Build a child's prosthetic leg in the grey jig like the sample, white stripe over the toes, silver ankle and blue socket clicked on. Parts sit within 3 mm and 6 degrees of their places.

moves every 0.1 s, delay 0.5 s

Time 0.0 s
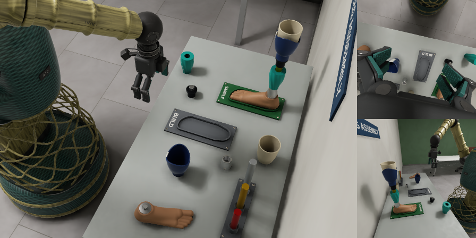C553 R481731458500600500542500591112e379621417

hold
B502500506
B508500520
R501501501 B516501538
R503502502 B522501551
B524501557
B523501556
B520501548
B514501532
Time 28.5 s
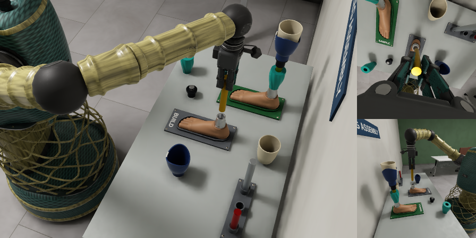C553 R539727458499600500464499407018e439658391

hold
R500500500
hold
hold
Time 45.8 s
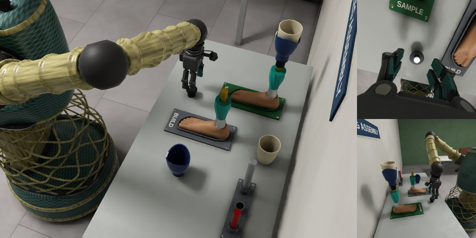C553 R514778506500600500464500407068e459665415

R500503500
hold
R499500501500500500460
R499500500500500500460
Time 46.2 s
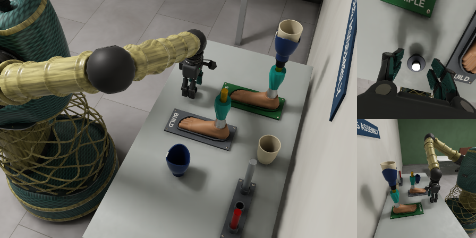C553 R514787506500600500464500407068e462669416

R500500500500500500460
R500500500500500500460
R500500500500500500490
R500500500500500500490
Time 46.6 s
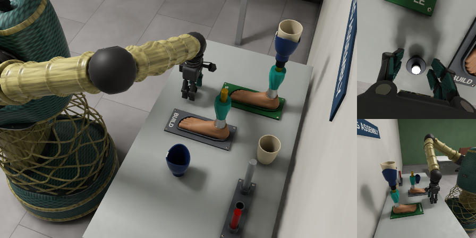C553 R514789506500600500464500407068e462670416

R500500500500500500490
hold
hold
hold
hold
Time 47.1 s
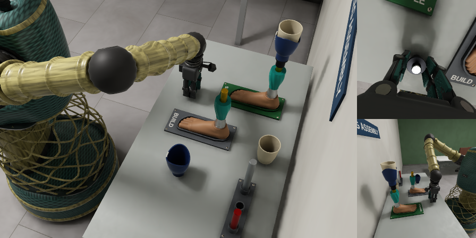C553 R514789506500600500464500407040e462670416

R500485499
R501468498e490488493
R504455493e485485488
R507450487e482483485
R509450482e481484483
R510452478e482486483
R512454475e483489484
R514455473e483490484
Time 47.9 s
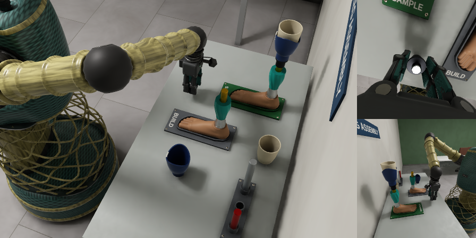C553 R516774504501600500464500407040e458665413

R515457471e484492485
R516458470e486493487
R517459468e487494488
R517460467e488495489
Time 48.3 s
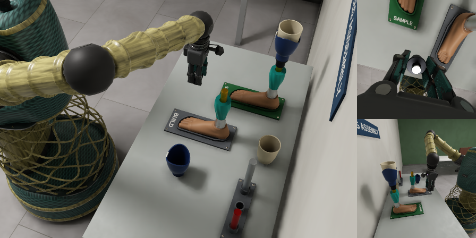C553 R520755495500600500464501407040e450658405

R517463466e490497490
R518465465
R519470463
R518479464
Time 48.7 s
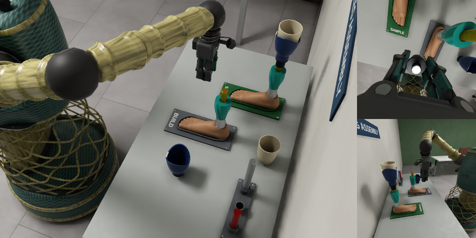C553 R527736481500600500464501407040e443655398

R513496475
R508510487
R503510495499500500500
R500503499
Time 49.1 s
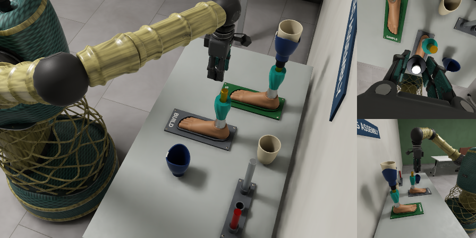C553 R536720463500600501464501407040e438654393

hold
hold
R500507500
R499513500e502507495
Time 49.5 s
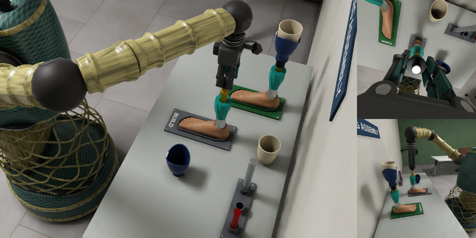C553 R539722458500600500464500407040e439656391

R499513500
R499511501
R499511501
R500512501
